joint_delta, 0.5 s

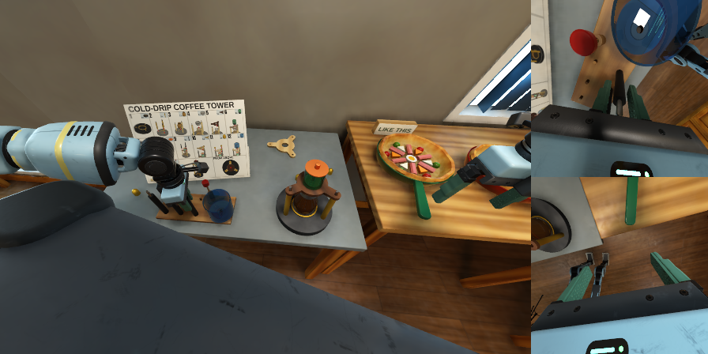R joints 124 56 -95 104 -82 94 -145, 483 -300 1042, 0 0 -100, 24 -97 0, 104. L joints 119 76 -122 127 75 -69 -6, 348 361 854, 0 0 -100, -86 -51 0, 29. Torso joints 448. Base. Head 20 52. Camera 161 26 1355, 58 21 -78, 34 -94 0

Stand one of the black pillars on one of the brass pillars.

R500501500501500500500500 L518513515513520473493483 B500500500
